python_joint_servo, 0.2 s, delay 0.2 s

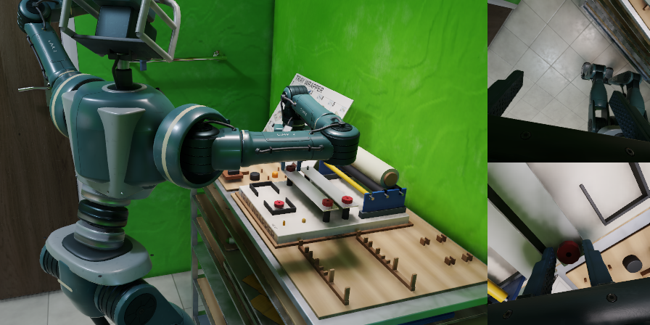R joints 89 42 -83 101 -89 96 -158, 466 -179 100, 0 0 -100, -60 80 0, 35. L joints 2 133 10 95 134 -96 11, 356 412 328, 0 0 -100, 0 -100 0, 110. Torso joints 361. Base. Camera -633 -933 640, 71 60 -37, 66 -75 3
right.servo_j([1.560, 0.739, -1.454, 1.757, -1.556, 1.677, -2.766])
right.gripper.move(0.035)
left.servo_j([0.036, 2.325, 0.175, 1.659, 2.346, -1.673, 0.185])
left.gripper.move(0.110)
torso.move(0.361)
base.move(0.000, 0.000, 0.000)

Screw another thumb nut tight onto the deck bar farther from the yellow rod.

right.servo_j([1.560, 0.739, -1.454, 1.757, -1.556, 1.677, -2.765])
right.gripper.move(0.013)
